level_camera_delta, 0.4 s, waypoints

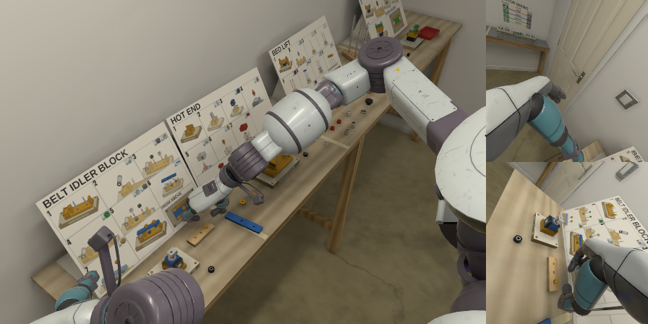R -111 960 867, -11 95 29, -94 0 -34, 17, tips 24 32 133, 26 84 135, 9 54 93. L -286 593 348, -42 61 67, 74 -19 64, 119, tips 21 14 152, 30 -130 154, 6 -130 154. Base. Camera 1017, 0 65 76, 100 0 0

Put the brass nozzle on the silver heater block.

R500502501500498500501t500500500i500500500m500500500 L500500500 B500500500
